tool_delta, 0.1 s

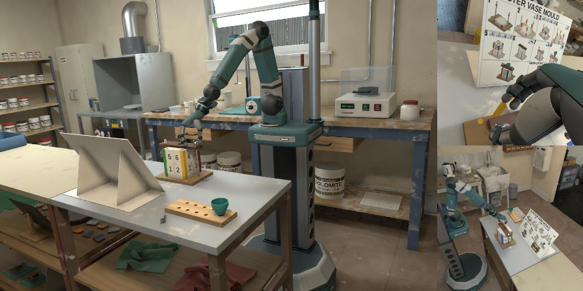R -142 351 1404, 4 97 -25, -98 -1 -18, 40, tips 15 18 125, 24 73 126, 6 74 125. Base. Camera 1346, -2 26 97, 100 8 0

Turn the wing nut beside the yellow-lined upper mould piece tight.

R503509501500503503487t503503499i500500500m500500500
